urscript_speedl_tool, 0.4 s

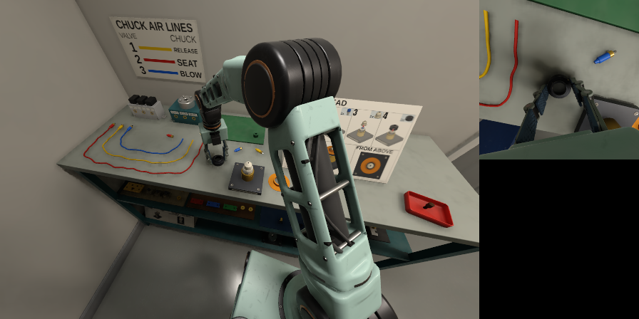R -97 541 470, 0 100 1, 95 0 32, 54. Base. Camera 567, 0 76 65, 100 0 0

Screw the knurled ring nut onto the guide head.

speedl(in_tool([0.000, 0.001, -0.005, 0.00, 0.00, 0.00]), a=5)
rq_move(183)
set_base([0.000, 0.000, 0.000])
